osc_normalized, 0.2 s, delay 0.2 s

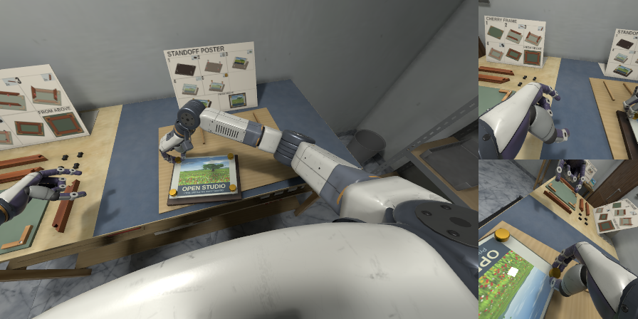R 522 124 65, -1 0 -100, 12 99 0, 17, tips 16 30 124, 23 62 125, 6 62 124, -10 41 57, -21 40 52. L 441 393 149, 26 -59 -77, -91 -41 0, 37, tips 12 -10 124, 21 -88 126, 5 -36 72, -9 -34 63, -20 -35 59. Base. Head -15 56. Camera 118 -19 585, 54 -14 -83, -26 -97 0

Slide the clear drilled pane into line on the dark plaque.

[0.010, 0.068, 0.000, 0.009, 0.004, 0.047, 0.95, 0.000, 0.000, 0.000, 0.000, 0.000, 0.000, 0.000, 0.000, 0.000, 0.001, 0.005, -0.007, 0.000, 0.000, 0.000, 0.000, 0.000, 0.000, 0.000, 0.000, 0.000, 0.23, 0.000, 0.000, 0.000, 0.000, 0.000, 0.000, 0.000, 0.000, 0.000, 0.000, 0.000, 0.000, 0.000, 0.000, 0.000, 0.000, 0.000, 0.000, 0.000, 0.000]
